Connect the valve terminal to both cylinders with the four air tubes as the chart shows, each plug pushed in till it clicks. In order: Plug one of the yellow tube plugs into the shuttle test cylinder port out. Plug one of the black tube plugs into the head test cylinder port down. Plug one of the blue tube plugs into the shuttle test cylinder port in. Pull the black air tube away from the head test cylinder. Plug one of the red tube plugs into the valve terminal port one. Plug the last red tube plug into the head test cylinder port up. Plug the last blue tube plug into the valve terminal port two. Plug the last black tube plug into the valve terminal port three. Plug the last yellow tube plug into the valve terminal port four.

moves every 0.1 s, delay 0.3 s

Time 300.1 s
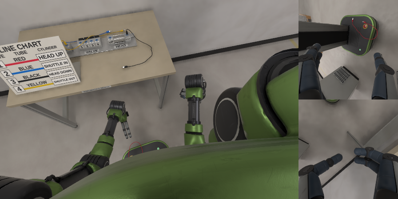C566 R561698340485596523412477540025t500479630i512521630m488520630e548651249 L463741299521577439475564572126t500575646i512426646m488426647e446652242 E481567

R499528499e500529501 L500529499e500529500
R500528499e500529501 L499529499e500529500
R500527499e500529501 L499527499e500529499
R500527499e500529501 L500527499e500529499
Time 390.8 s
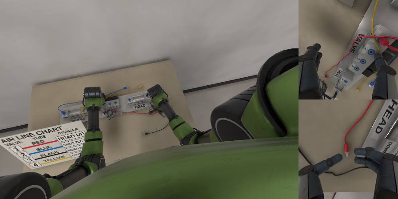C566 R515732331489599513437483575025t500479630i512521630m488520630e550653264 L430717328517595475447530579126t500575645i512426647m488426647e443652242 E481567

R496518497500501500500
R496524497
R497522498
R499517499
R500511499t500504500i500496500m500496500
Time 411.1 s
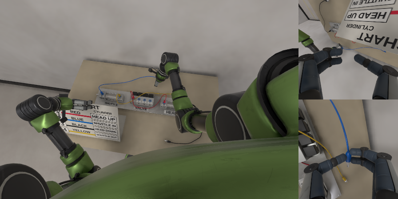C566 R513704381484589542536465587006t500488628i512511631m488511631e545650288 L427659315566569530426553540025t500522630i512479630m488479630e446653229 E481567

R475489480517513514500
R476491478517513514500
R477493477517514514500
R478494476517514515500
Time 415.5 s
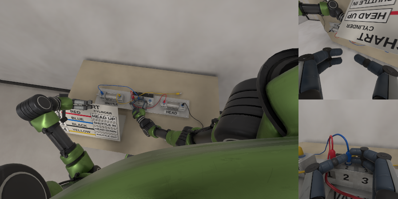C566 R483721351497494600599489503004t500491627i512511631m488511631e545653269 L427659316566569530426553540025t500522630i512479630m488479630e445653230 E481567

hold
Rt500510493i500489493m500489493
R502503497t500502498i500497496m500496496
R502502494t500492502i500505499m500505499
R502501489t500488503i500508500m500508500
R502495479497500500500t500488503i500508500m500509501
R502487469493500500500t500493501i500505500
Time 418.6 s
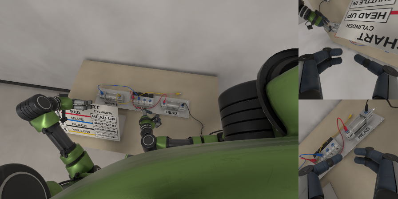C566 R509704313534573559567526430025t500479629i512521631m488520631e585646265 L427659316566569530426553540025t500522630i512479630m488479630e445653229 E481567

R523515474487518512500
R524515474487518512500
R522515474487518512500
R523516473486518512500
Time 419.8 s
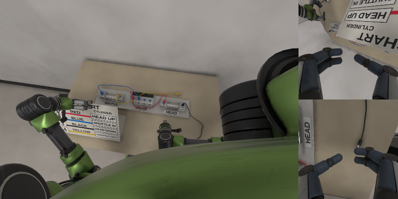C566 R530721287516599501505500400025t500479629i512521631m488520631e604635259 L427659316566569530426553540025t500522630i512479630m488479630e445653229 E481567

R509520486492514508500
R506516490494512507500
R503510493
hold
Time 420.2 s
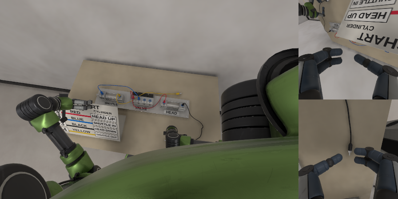C566 R534728281504599489489489401025t500479629i512521631m488520631e606633255 L427659316566569530426553540025t500522630i512479630m488479630e445653229 E481567

R500502498499502501500
hold
R500500500
hold
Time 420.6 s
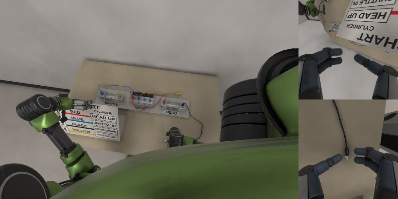C566 R536732278497599484479483404025t500479629i512521631m488520631e606632249 L427659316566569530426553540025t500522630i512479630m488479630e445653230 E481567

hold
hold
R496506500501502500500
R492511500501505500500
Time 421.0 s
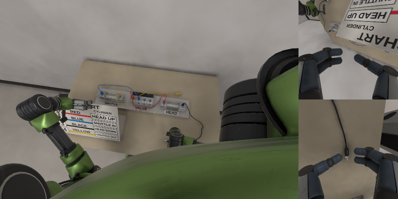C566 R536732278496598483478483404025t500479629i512521631m488520631e606632248 L427659316566569530426553540025t500522630i512479630m488479630e445653229 E481567

R492515500
R495515500
R498515500
R499515500
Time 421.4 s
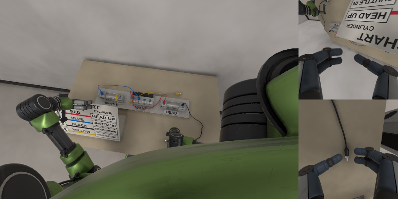C566 R535733278496599484477483404025t500479629i512521631m488520631e605633250 L427659316566569530426553540025t500522630i512479630m488479630e445653230 E481567

R499513499
R500510499t500504500i500496500m500496500
R501507499t500502499i500498499m500498499
R500505500t500503500i500497500m500497500
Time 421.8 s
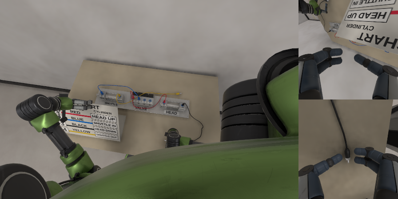C566 R534739278496599484474483405025t500479629i512521631m488520631e602635252 L427659316566569530426553540025t500522630i512479630m488479630e445653229 E481567

R500504500t500505500i500495500m500495500
hold
R500503499t500504501i500495500m500495500
R500502499t500504501i500495500m500495500
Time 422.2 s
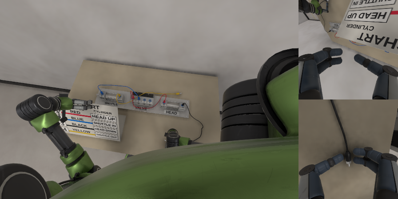C566 R534741278496599484474483405020t500481629i512518630m488518630e601636252 L427659316566569530426553540025t500522630i512479630m488479630e445653229 E481567

Rt500499501i500495500m500500499
Ri500498500m500501500
Rt500501500i500499499m500497499
Rt500504498i500497498m500494498
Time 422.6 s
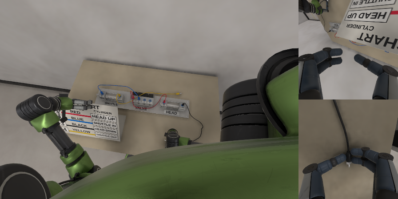C566 R534741279496599484474484405008t500488629i512513631m488513631e601636252 L427659316566569530426553540025t500522630i512479630m488479630e445653229 E481567

R500499499t500507497i500495497m500493497
R500496499
R500490499
R500483499t500505498i500496498m500495498
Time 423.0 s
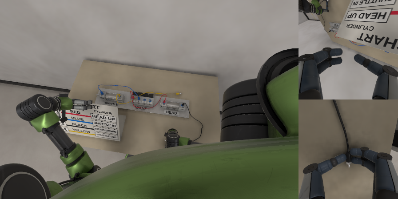C566 R534742279496599484474484405008t500487628i512512631m488513631e601636252 L427659316566569530426553540025t500522630i512479630m488479630e445653230 E481567

R501476503501498498500t500503498i500497498m500496498
R503470509504494494500
R505465518507490490500
R507460525510487487500t500504498
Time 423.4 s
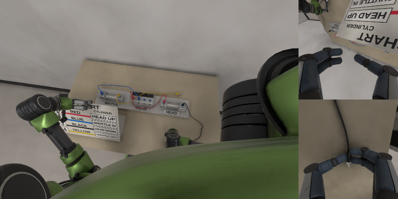C566 R534738278495599484474483405007t500488628i512512630m488512631e603635252 L427659316566569530426553540025t500522630i512479630m488479630e445653229 E481567

R509456531511486485500t500505498i500496498m500495498
R510454535513485484500
R511454538513486483500t500506497i500495498m500494498
R511456539514486483500
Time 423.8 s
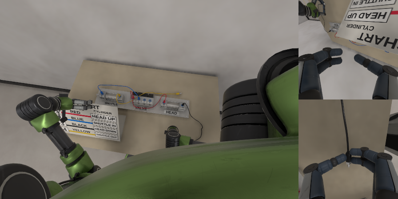C566 R535729283505599490481491402007t500488628i512512630m488512630e604634251 L427659316566569530426553540025t500522630i512479630m488479630e445653230 E481567

R511458541514486483500m500494497
R511460543514486483500t500506497
R510463546514486483500
R510467547514487482500
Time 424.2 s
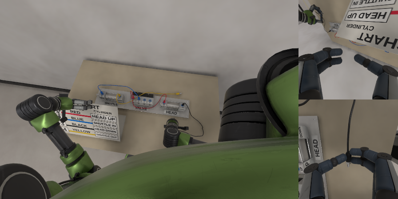C566 R539713297524597507499508400006t500488628i512512631m488512631e602634245 L427659316566569530426553540025t500522630i512479630m488479630e445653230 E481567

R509470548514487482500
R508473549514487482500
R506476549514487482500
R504479549514486482500
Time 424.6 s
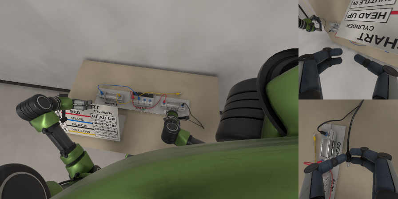C566 R543702311539589525516521403006t500489628i512512631m488512631e596636238 L427659316566569530426553540025t500522630i512479630m488479630e445653230 E481567

R500482548514486482500
R494484547513486482500
R486488544513485482500
R477491541512485483500
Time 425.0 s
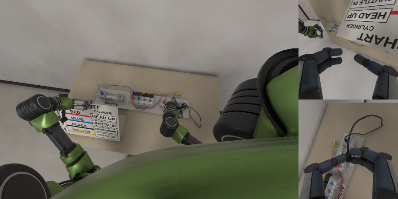C566 R545695325549577541532528409006t500489628i512512631m488512631e589638234 L427659316566569530426553540025t500522630i512479630m488479630e445653230 E481567

R469495537511484483500i500494496
R463498534511484483500
R459501529510484483500
R455503525510483483500
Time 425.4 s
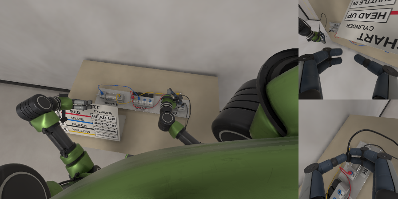C566 R541690342555557561553532422006t500489628i512512631m488512631e579643237 L427659316566569530426553540025t500522630i512479630m488479630e445653230 E481567

R452507518510483483500
R450511510509483483500
R448515500509483484500
R448520492508483484500
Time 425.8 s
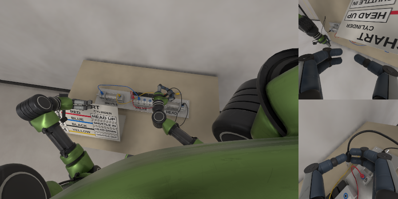C566 R528689352552540576571528436006t500489628i512512631m488512631e573647246 L427659316566569530426553540025t500522630i512479630m488479630e445653229 E481567

R450525487508482484500
R454529487508482483500
R460533489508483483500
R466536492508483482500
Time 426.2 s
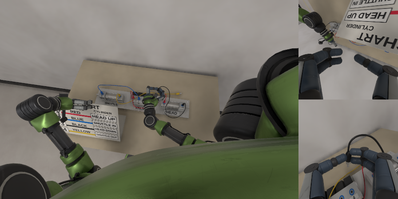C566 R512694353543523587586519453006t500489628i512512631m488511631e569650254 L427659316566569530426553540025t500522630i512479630m488479630e445653229 E481567

R472537494507484483500
R479536497506485484500
R485531498505488486500
R491525500504491489500
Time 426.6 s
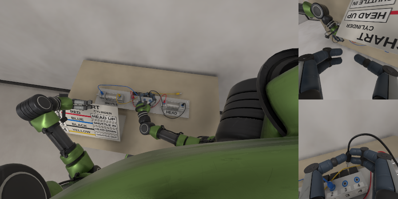C566 R498704350529507595595505470006t500489628i512512631m488511631e561652260 L427659316566569530426553540025t500522630i512479630m488479630e445653229 E481567

R495518500502494492500t500503498i500496497m500496498
R499510500501496495500
hold
R501501499t500504499
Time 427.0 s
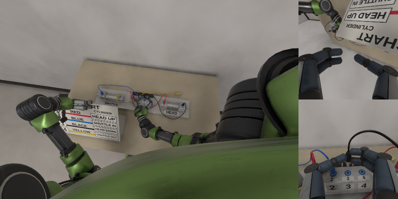C566 R493713349518498598598493482006t500489628i512512631m488511631e556653262 L427659316566569530426553540025t500522630i512479630m488479630e446653229 E481567

hold
hold
hold
R501500499t500507496i500493496m500494497
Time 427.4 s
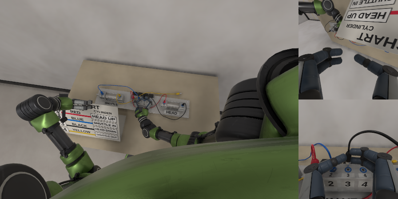C566 R493715350514497599598489485006t500488628i512512630m488511631e554653263 L427659316566569530426553540025t500522630i512479630m488479630e446653229 E481567

R501501498499500499500t500509494i500491495m500493496
R501503498t500509494m500492496
R501505498
R501506499t500508496
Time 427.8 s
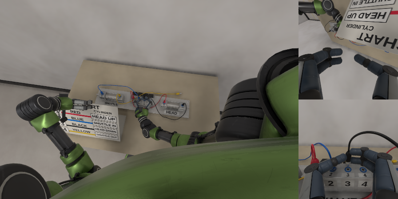C566 R493715350514497599598488485006t500489629i512512630m488511631e554653263 L427659316566569530426553540025t500522630i512479630m488479630e445653229 E481567

R501506499
R500506499
R500506499
R500506499
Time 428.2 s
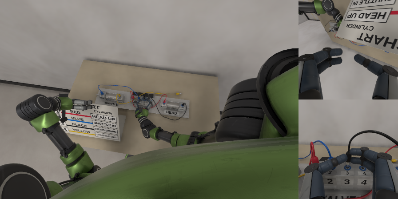C566 R493717349514498599598487485005t500490627i512512630m488511631e554653263 L427659316566569530426553540025t500522630i512479630m488479630e445653229 E481567

R501507499
R501507499t500509495i500489493m500490494
R501507499t500510494m500489493
R501507499t500511493i500487492m500488493
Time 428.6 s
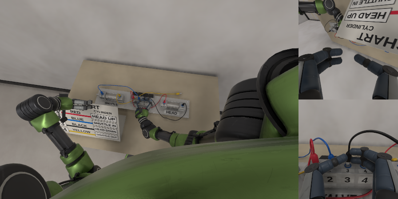C566 R493719349514497599598487485004t500490627i512512631m488512631e551653265 L427659316566569530426553540025t500522630i512479630m488479630e445653229 E481567

R501508499
Rt500510494
R502507499
hold
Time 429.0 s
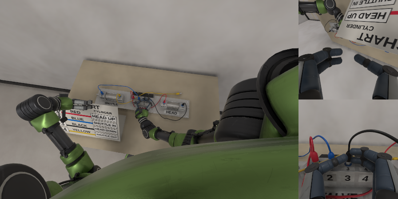C566 R492720350514497599598488485004t500491627i512512631m488512631e549653266 L427659316566569530426553541025t500522630i512479630m488479630e445653230 E481567

hold
hold
R502500499
R502497499
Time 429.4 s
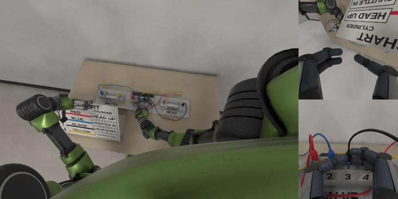C566 R492721350514497599598488485004t500491627i512512631m488512631e549653266 L427659316566569530426553540025t500522630i512479630m488479630e445653230 E481567

hold
hold
hold
hold
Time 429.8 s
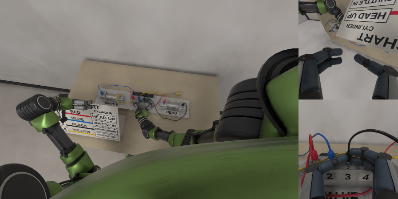C566 R493721349514498599598487485004t500490627i512511631m488511631e550653265 L427659316566569530426554540025t500522630i512479630m488479630e446653229 E481567

R501498498t500508496i500490493m500490494
R501498497t500503499i500497498m500497498
R500498494t500499500i500501500m500501500
R499497489t500498500i500503500m500502500
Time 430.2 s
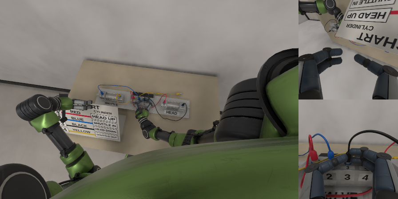C566 R493721349514498599598487485004t500490627i512511631m488511631e550653265 L427659316566569530426554540025t500522630i512479630m488479630e446653229 E481567

R497493479497500500500t500496500i500504500m500504500
R496487470493500501500t500492501i500508500m500508500
R496474463488500502500t500492501
R496462463484499502500
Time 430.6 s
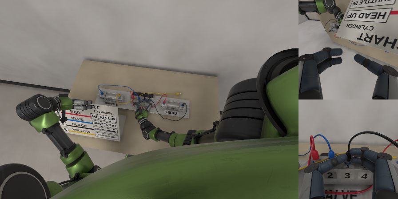C566 R493720347514498599598487485007t500489627i512513631m488512631e551653265 L427659316566569530426553540025t500522630i512479630m488479630e446653229 E481567

R499458472487494500500t500497501
R503459484492488498500t500498501
R508461496497482496500
R512461504499480494500
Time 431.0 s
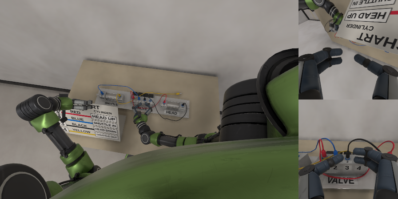C566 R491713337515510598598487487022t500481628i512519631m488519631e563652261 L427659316566569530426554540025t500522630i512479630m488479630e446653229 E481567

R514466507499481492500
R514473509498483491500t500499500
R513481510497486491500
R512487511496487491500
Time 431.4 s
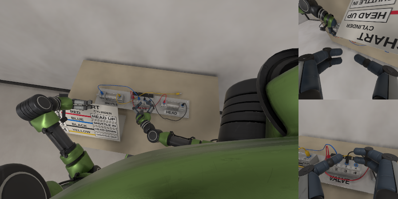C566 R493701336498516599598483505023t500479629i512520631m488520631e579647254 L427659316566569530426554540025t500522630i512479630m488479630e445653229 E481567

R512491512495489489500
R512493514494489488500
R513495516492489485500
R515497518491489483500
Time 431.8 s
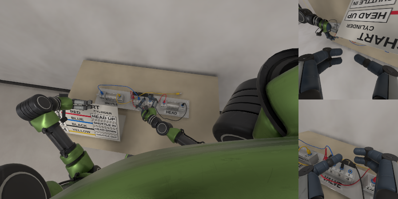C566 R497695340484520597594473521024t500479629i512520631m488520631e582643240 L427659316566569530426553540025t500522630i512479630m488479630e445653230 E481567

R515498519490490481500
R516498520490490480500
R516498520489491479500
R516498520489492479500
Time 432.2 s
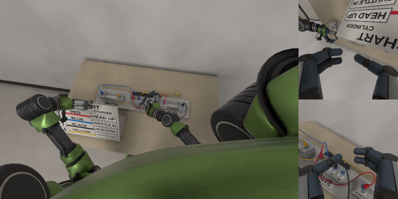C566 R500693345476530592585461535024t500478629i512520631m488520631e574642230 L427659316566569530426553540025t500522630i512479630m488479630e445653230 E481567

R517498520489492479500
R518497520489492479500
R520497520489492479500
R523497519489492479500
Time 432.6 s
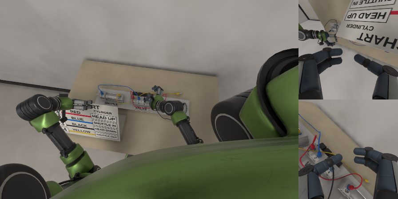C566 R506693351476547585569447549024t500478629i512520631m488520631e562646233 L427659316566569530426553540025t500522630i512479630m488479630e445653229 E481567

R529498519488491480500
R536499519488490481500
R544501519487489482500
R549504518487488483500
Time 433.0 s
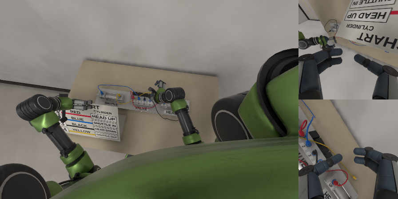C566 R511693357480560578553440560024t500478629i512520631m488520631e557649240 L427659316566569530426553540025t500522630i512479630m488479630e445653229 E481567

R554509516487487483500
R556516514486486484500
R555527512486486485500
R552538510485486486500
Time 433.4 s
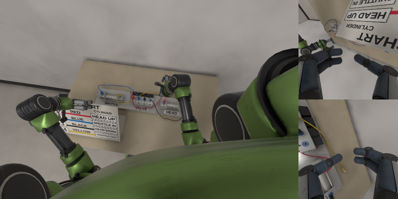C566 R527694363484574565531441575024t500478629i512520631m488520631e551652255 L427659316566569530426553540025t500522630i512479630m488479630e445653229 E481567

R545549507484487487500
R539555505483487488500
R532557503482488489500
R527554503482488490500
